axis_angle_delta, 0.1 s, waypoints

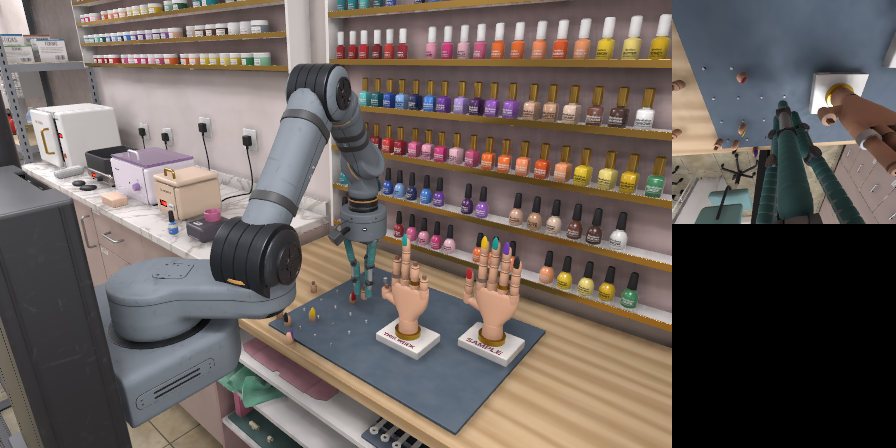R 526 -9 96, 1 -1 -100, 69 -73 1, 16. Base. Camera -187 -622 620, 67 65 -36, 69 -72 -2

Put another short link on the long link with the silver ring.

position: 0.6 -1.8 8.7; rotation: 0.00 0.01 -1.00 21.9; gripper: 0.9
base: 0.0 0.0 0.0
